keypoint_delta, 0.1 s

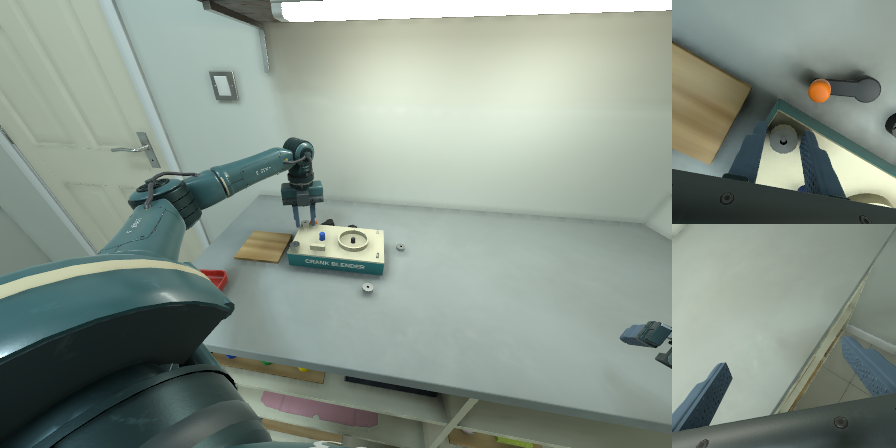R 421 286 114, 57 70 43, 59 1 -81, 110. L -92 371 567, 1 100 0, 99 -1 17, 34. Base. Head 39 34. Camera 439, 0 56 83, 100 0 0

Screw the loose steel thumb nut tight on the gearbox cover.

L500500499505500499495500504 B500500500 E499500
